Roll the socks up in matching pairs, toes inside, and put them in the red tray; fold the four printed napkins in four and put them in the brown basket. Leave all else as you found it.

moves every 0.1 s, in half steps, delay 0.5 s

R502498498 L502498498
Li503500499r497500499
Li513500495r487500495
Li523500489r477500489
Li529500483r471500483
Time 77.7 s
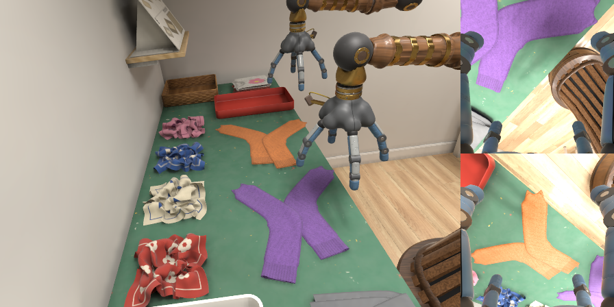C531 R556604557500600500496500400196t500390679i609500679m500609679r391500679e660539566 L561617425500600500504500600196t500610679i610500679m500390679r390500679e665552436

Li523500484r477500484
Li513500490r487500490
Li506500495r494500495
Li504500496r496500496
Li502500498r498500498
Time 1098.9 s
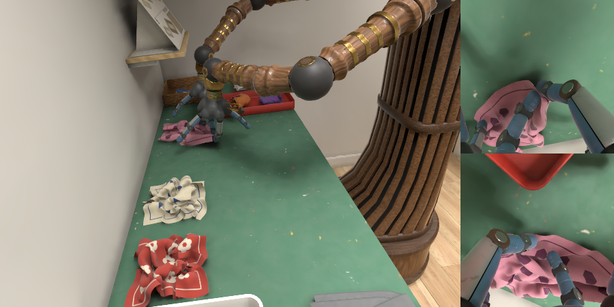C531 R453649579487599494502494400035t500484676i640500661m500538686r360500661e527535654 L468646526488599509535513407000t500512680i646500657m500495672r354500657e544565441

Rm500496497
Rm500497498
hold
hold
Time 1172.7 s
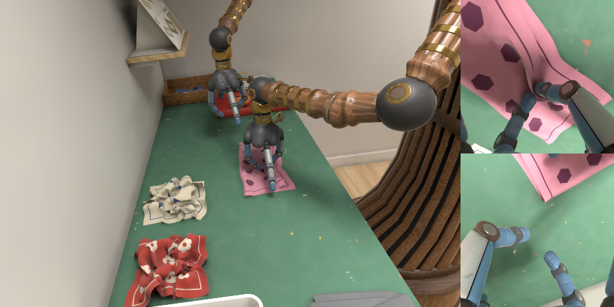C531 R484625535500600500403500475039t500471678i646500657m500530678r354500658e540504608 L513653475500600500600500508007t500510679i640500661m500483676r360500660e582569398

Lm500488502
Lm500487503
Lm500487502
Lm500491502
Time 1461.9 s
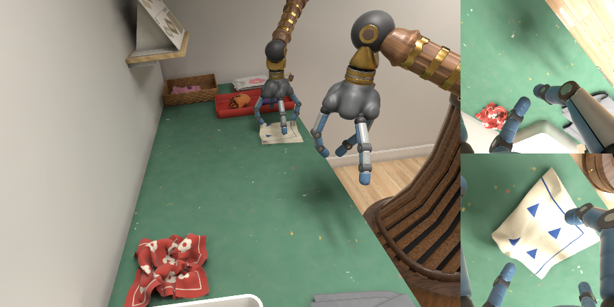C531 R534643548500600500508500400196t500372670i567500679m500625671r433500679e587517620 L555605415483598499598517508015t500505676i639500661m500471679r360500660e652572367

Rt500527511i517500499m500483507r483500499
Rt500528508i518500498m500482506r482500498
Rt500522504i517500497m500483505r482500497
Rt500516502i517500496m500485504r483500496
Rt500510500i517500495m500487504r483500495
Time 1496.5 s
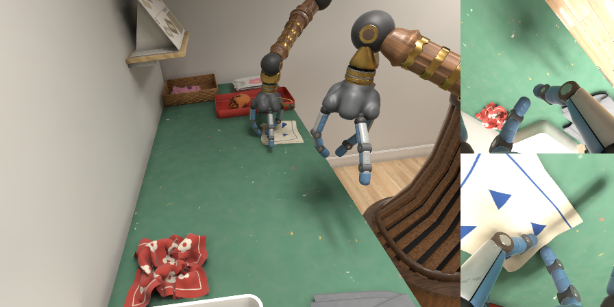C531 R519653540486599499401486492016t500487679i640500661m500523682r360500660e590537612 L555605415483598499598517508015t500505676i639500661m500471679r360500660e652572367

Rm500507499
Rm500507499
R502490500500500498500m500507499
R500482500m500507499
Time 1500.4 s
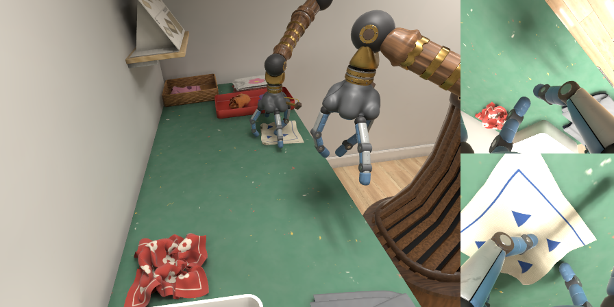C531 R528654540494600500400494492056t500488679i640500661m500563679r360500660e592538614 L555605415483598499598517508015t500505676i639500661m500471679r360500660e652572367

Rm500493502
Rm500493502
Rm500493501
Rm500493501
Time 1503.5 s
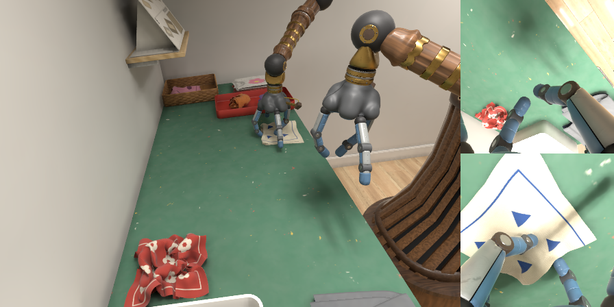C531 R528654540494600499400494492043t500488679i640500661m500551679r360500660e592538614 L555605415483598499598517508015t500505676i639500661m500471679r360500660e652572367

hold
hold
Rm500491501
hold
Rm500490500
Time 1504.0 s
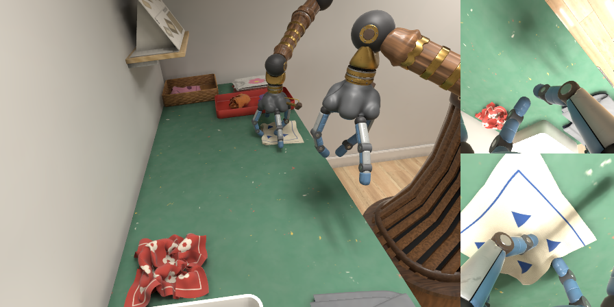C531 R528654540493600500401493492042t500488679i640500661m500550679r360500660e592538614 L555605415483598499598517508015t500505676i639500661m500471679r360500660e652572367

Rm500493499
hold
hold
hold
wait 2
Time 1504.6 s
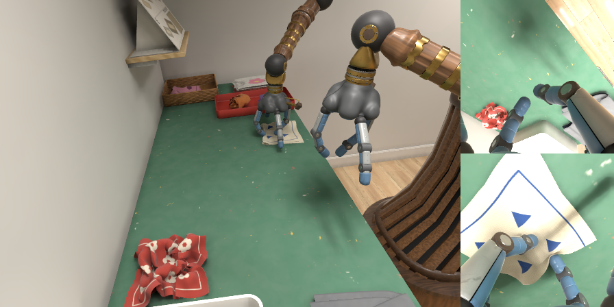C531 R528654540493600500401493492032t500488679i640500661m500540679r360500660e592538614 L555605415483598499598517508015t500505676i639500661m500471679r360500660e652572367

Rm500493501
hold
Rm500493501
Rm500491499
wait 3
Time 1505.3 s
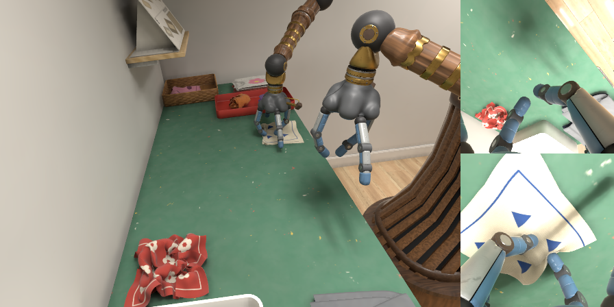C531 R528654540493600500401493492026t500488679i640500661m500534680r360500660e592538614 L555605415483598499598517508015t500505676i639500661m500471679r360500660e652572367

hold
hold
Rm500507499
hold
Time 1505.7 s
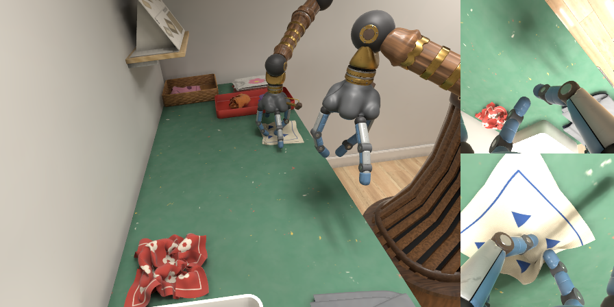C531 R528654540493600500401493492018t500488679i640500661m500526679r360500660e592538614 L555605415483598499598517508015t500505676i639500661m500471679r360500660e652572367

Rm500507499
Rm500507499
Rm500508499
Rm500510500
Rm500511501
Rm500512501
Rm500510501
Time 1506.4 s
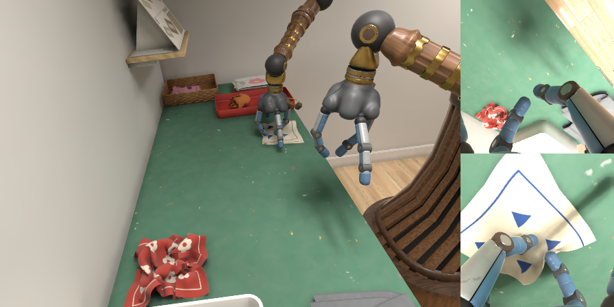C531 R528654540493600500401493492025t500488679i640500661m500533678r360500660e592538614 L555605415483598499598517508015t500505676i639500661m500471679r360500660e652572367

hold
hold
hold
R502502500500500498500
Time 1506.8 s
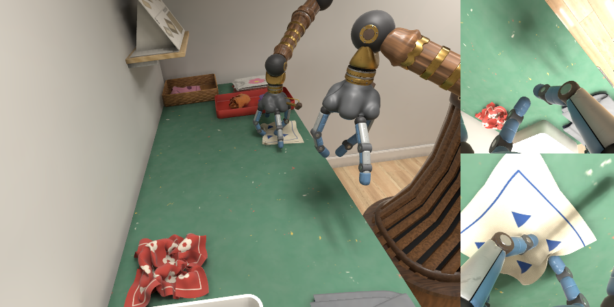C531 R528654540493600500401493492036t500488679i640500661m500544678r360500660e592538614 L555605415483598499598517508015t500505676i639500661m500471679r360500660e652572367

R500502500500500494500
R500504500500500494500
R500504500500500494500
R502504498502500494500
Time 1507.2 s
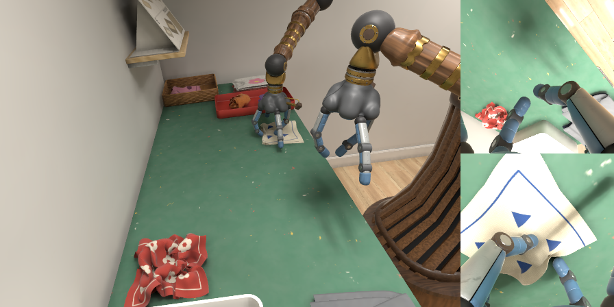C531 R528654540493600500401493492044t500488679i640500661m500552679r360500660e592538614 L555605415483598499598517508015t500505676i639500661m500471679r360500660e652572367

R500504498502500494500
hold
R502502500
hold
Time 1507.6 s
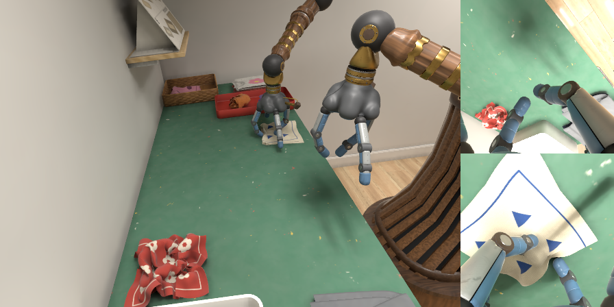C531 R528655540498600500400498492044t500489678i640500661m500552679r360500660e591538612 L555605415483598499598517508015t500505676i639500661m500471679r360500660e652572367

hold
Rm500490500
hold
hold
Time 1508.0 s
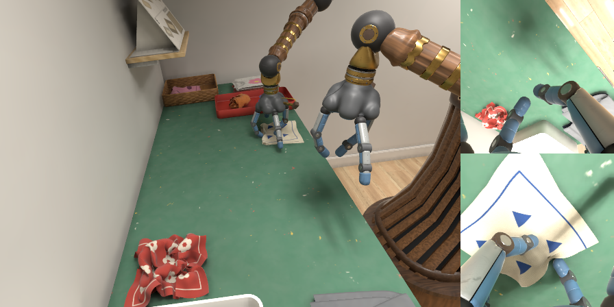C531 R528655540501600500400501492043t500489678i640500661m500552679r360500660e590538610 L555605415483598499598517508015t500505676i639500661m500471679r360500660e652572367

hold
hold
hold
hold
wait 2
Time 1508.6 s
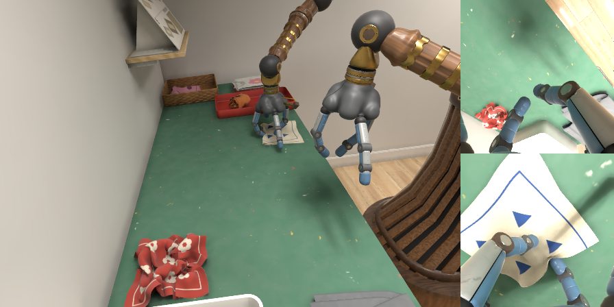C531 R528655540501600500400501492034t500489678i640500661m500543679r360500660e590538610 L555605415483598499598517508015t500505676i639500661m500471679r360500660e652572367

Rm500493501
hold
Rm500492501
Rm500490499
Rm500490498
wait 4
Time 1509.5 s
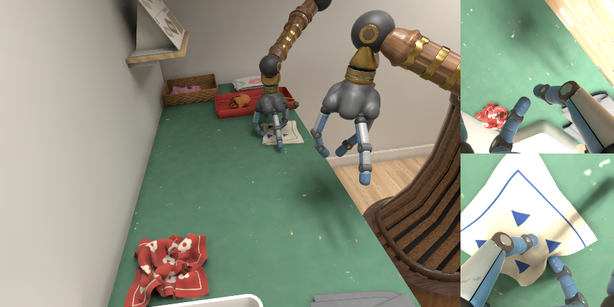C531 R528654540500600500400500492032t500488679i640500661m500540681r360500660e590538610 L555605415483598499598517508015t500505676i639500661m500471679r360500660e652572367

hold
hold
Rm500493500
hold
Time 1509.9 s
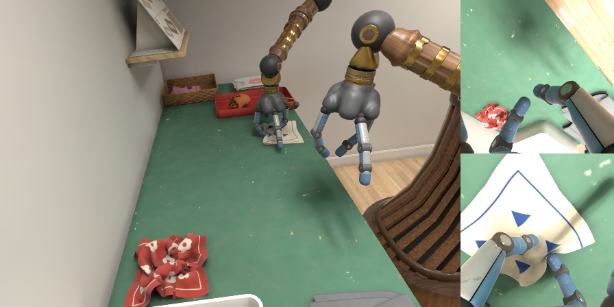C531 R528655540501600500400501492025t500489679i640500661m500533679r360500660e590538610 L555605415483598499598517508015t500505676i639500661m500471679r360500660e652572367

Rm500493500
Rm501492500
hold
Rm502492500
hold
Rm503492500
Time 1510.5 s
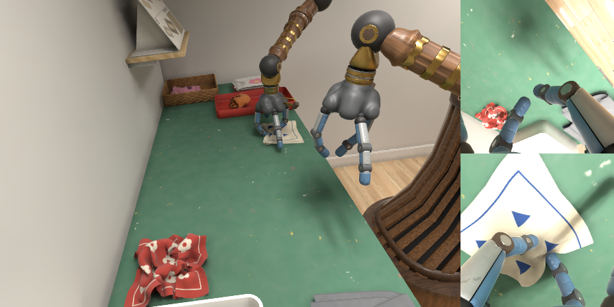C531 R528655540501600500400501492021t500488679i640500661m499529680r360500660e590538610 L555605415483598499598517508015t500505676i639500661m500471679r360500660e652572367

Rm503490498
hold
hold
hold
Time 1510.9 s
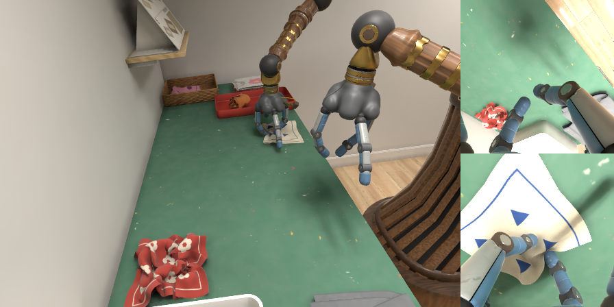C531 R528654540500600500400500492019t500487679i640500661m500526682r360500660e590538611 L555605415483598499598517508015t500505676i639500661m500471679r360500660e652572367

Rm501487496
Rm500488496
hold
Rm500492497
Rm501492497
Rm501491497
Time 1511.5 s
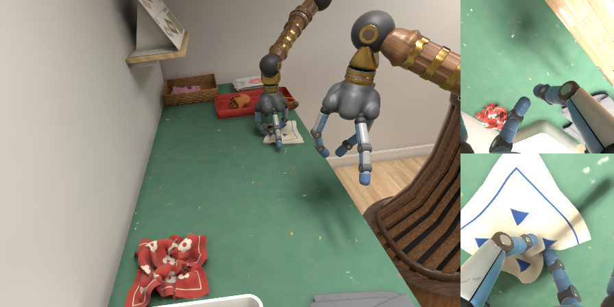C531 R527654540499600500400499492017t500487679i640500661m501523683r360500660e590538611 L555605415483598499598517508015t500505676i639500661m500471679r360500660e652572367

hold
Rm500491496
Rm500491496
Rm500491496
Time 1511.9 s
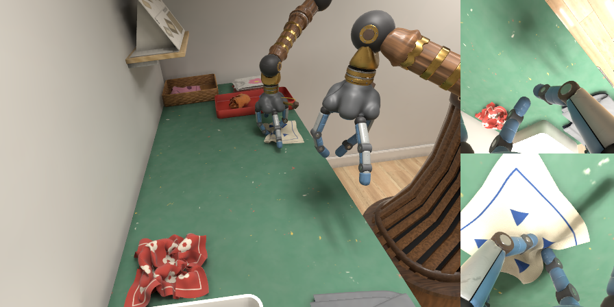C531 R528654540500600500400500492010t500487679i640500661m500517681r360500660e590538610 L555605415483598499598517508015t500505676i639500661m500471679r360500660e652572367

hold
hold
hold
hold
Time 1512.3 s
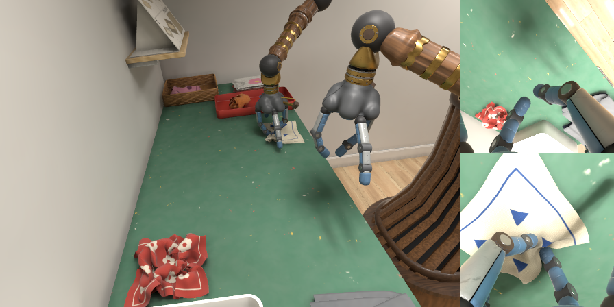C531 R528654540500600500400500492007t500488679i640500661m500514680r360500660e590538610 L555605415483598499598517508015t500505676i639500661m500471679r360500660e652572367

Rm500493497
hold
hold
hold
Rt500509496m500488493
Rm500490494
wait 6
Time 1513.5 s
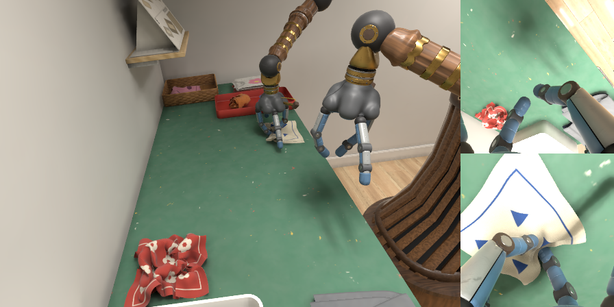C531 R528655540501600500400501492002t500490679i640500661m501512680r360500660e590538610 L555605415483598499598517508015t500505676i639500661m500471679r360500660e652572367

hold
R504492502500500502500
R504480502498500504500
R504474502498500506500
R504472502500500506500m499490494
R504472502500500504500e497484508
R502472500498500504500e497482510
R502472500498500506500m499489493
R504472500
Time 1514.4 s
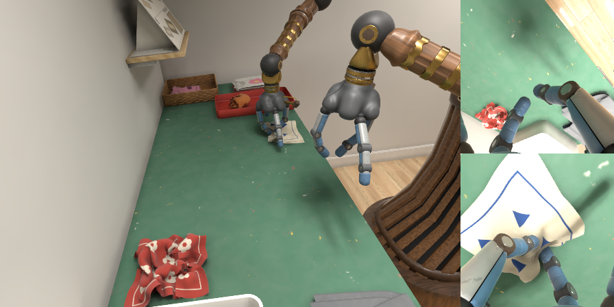C531 R528652540499600500400499492001t500491678i640500661m501512680r360500660e591537613 L555605415483598499598517508015t500505676i639500661m500471679r360500660e652572367

R504472500500500504500
R502474502500500504500
R502484500m499488493
R502494500
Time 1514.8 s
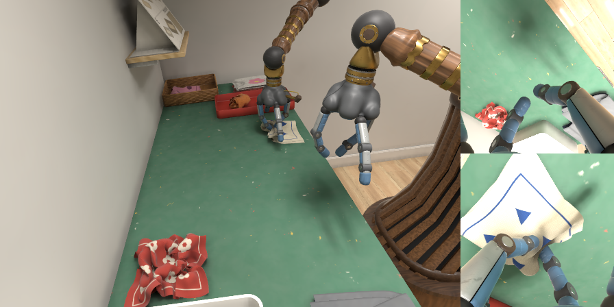C531 R529646540495600499400495492001t500491678i640500661m501512680r360500660e591533617 L555605415483598499598517508015t500505676i639500661m500471679r360500660e652572367

hold
hold
R502498500500500502500
hold
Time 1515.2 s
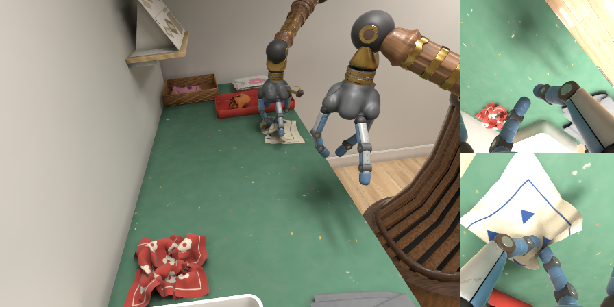C531 R529641540492600500401492492001t500491678i640500661m501512679r360500660e592531619 L555605415483598499598517508015t500505676i639500661m500471679r360500660e652572367

hold
hold
hold
R506510502498500502500
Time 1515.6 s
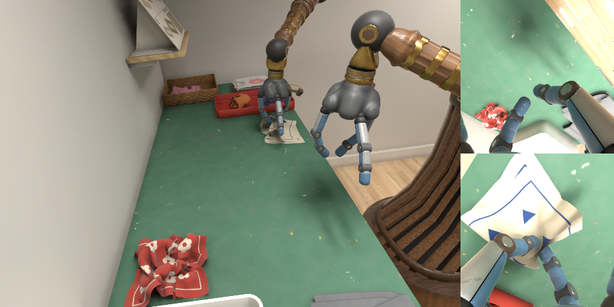C531 R529640540491600500401491492001t500491678i640500661m501512679r360500660e592531619 L555605415483598499598517508015t500505676i639500661m500471679r360500660e652572367

R512522501498500506500
R514526501499500508500
R514526501501500508500e508514499
R512526503501500508500e508514499
R510526499499500508500e510518501
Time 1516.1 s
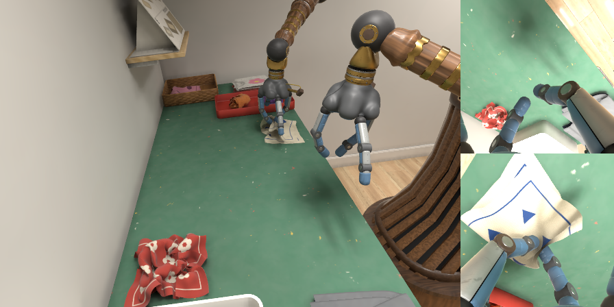C531 R529641540491600499401491492001t500491678i640500661m501512679r360500660e592531619 L555605415483598499598517508015t500505676i639500661m500471679r360500660e652572367

R502520500499500508500
R492510501499500508500
R486508503500500506500
R486508501500500506500
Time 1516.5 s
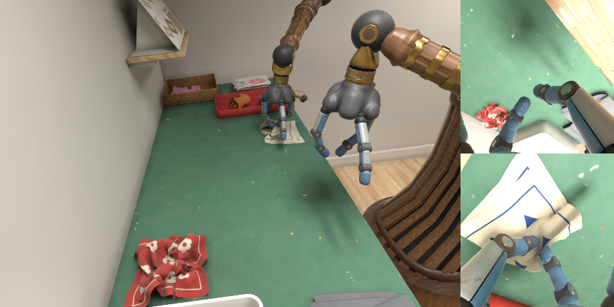C531 R531647540485599499401485492001t500491678i640500661m501512679r360500660e595535620 L555605415483598499598517508015t500505676i639500661m500471679r360500660e652572367

R484508499498500506500
R486508501498500506500
R494504500
R500500500
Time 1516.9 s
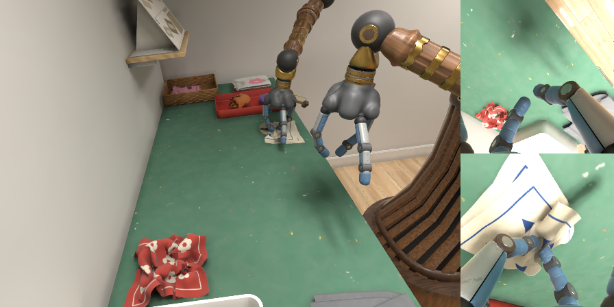C531 R530651540480598499402480492001t500491678i640500661m501512679r360500660e596538620 L555605415483598499598517508015t500505676i639500661m500471679r360500660e652572367

R502498500500500502500
hold
R502500500
Rt500499501m499507501
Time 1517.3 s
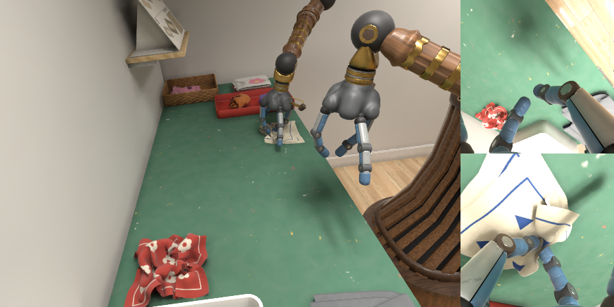C531 R526653540477597498403476492001t500491678i640500661m501512679r360500660e597539620 L555605415483598499598517508015t500505676i639500661m500471679r360500660e652572367

hold
Rm499507501
Rm500507500
Rm500507500
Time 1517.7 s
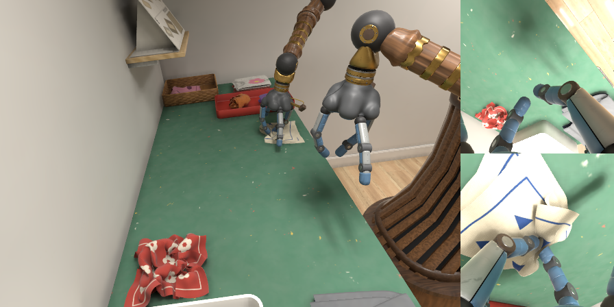C531 R526653540476597498403476492001t500491678i640500661m501512679r360500660e597539620 L555605415483598499598517508015t500505676i639500661m500471679r360500660e652572367

Rm500507500
Rm500507500
Rm500507500
Rm500507500
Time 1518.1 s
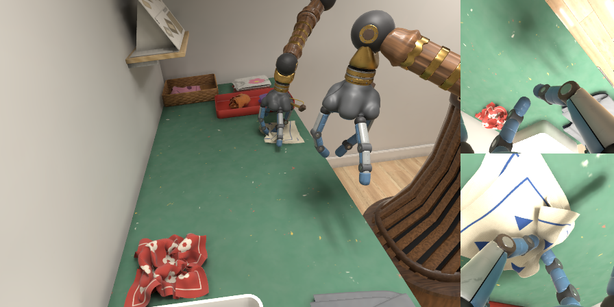C531 R526653540476597498403476492009t500490679i640500661m500519680r360500660e597539619 L555605415483598499598517508015t500505676i639500661m500471679r360500660e652572367

Rm500507500
Rm500507499
Rm500507499
Rm500507499
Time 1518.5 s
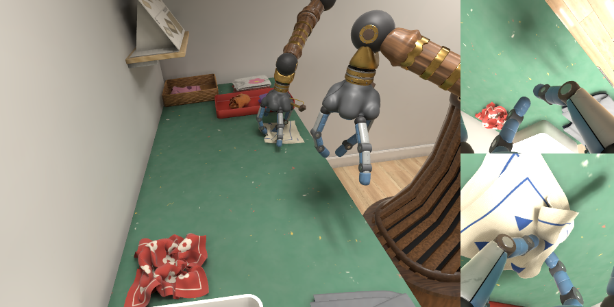C531 R526653540476597498403476492017t500490679i640500661m500527679r360500660e597539619 L555605415483598499598517508015t500505676i639500661m500471679r360500660e652572367

Rm500509500
R496496500m500510501
R492494499m500511501
R490494499m500511501
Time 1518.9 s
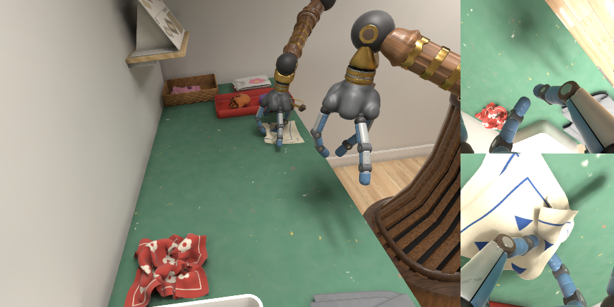C531 R526653540476597498403476492025t500490679i640500661m500535678r360500660e597539620 L555605415483598499598517508015t500505676i639500661m500471679r360500660e652572367

R488494499m500511500
R488494501m500511500
R490494501e489492491
R490494501m500504500
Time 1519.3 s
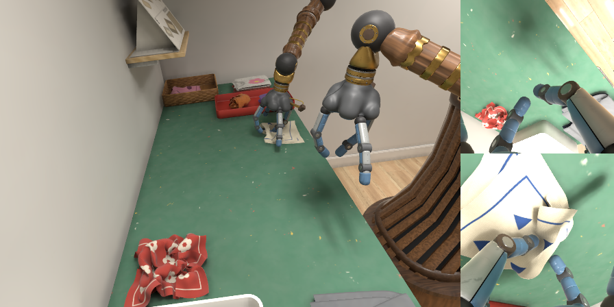C531 R525652540476597498403476492036t500490679i640500661m500546679r360500660e596539619 L555605415483598499598517508015t500505676i639500661m500471679r360500660e652572367

R490490499
R494480498
R498468500
R500464502
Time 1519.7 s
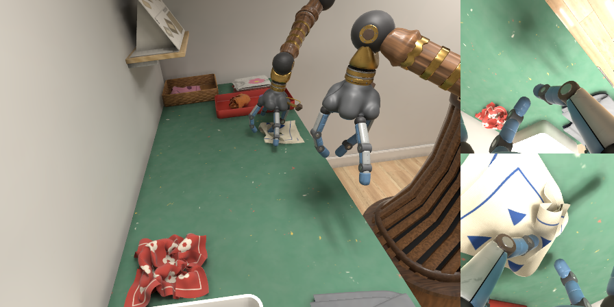C531 R522651540476597498403476492049t500490679i640500661m500558679r360500660e595538618 L555605415483598499598517508015t500505676i639500661m500471679r360500660e652572367

R500462500
R500464500e490478503
R500466500
R500478502
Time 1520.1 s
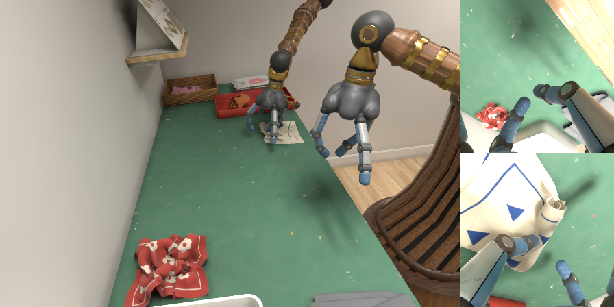C531 R521648540476597498403476492050t500490679i640500661m500559679r360500660e594536618 L555605415483598499598517508015t500505676i639500661m500471679r360500660e652572367

hold
hold
Rt500490500m500489500
Rm500493502
